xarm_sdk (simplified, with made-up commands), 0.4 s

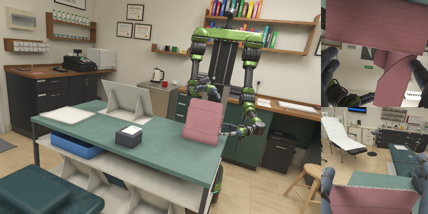R 682 -7 1190, 100 -2 -9, 0 -98 20, 126, tips 0 -75 145, 12 74 147, -12 74 147. L 613 127 956, -2 -99 -17, 100 -1 -8, 116, tips 0 67 146, 12 -66 146, -12 -66 147. Base. Camera 1935 105 1439, -91 -29 -29, -34 93 12
right.set_servo_cartesian([682.1, -7.4, 1190.2, 115.2, -77.4, 64.1])
right.set_gripper_position(850)
right.move_thumb(0.0, -75.1, 145.1)
right.move_index(11.5, 73.9, 146.7)
right.move_middle(-11.5, 74.0, 146.9)
left.set_servo_cartesian([612.5, 126.5, 956.2, -154.5, 79.3, 114.7])
left.set_gripper_position(783)
left.move_thumb(0.0, 67.4, 145.8)
left.move_index(11.5, -66.0, 146.5)
left.move_middle(-11.5, -65.6, 147.1)
base.move(0.0, 0.0, 0.0)

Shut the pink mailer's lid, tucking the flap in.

right.set_servo_cartesian([675.7, -10.0, 1165.3, 103.9, -78.1, 75.1])
right.move_thumb(0.0, -75.1, 145.2)
right.move_index(11.5, 73.4, 146.9)
right.move_middle(-11.5, 74.5, 147.2)
left.set_servo_cartesian([612.1, 120.4, 941.5, -152.6, 78.8, 116.8])
left.set_gripper_position(784)
left.move_index(11.5, -66.3, 147.2)
left.move_middle(-11.5, -66.0, 147.0)
base.move(0.0, -0.1, 0.0)
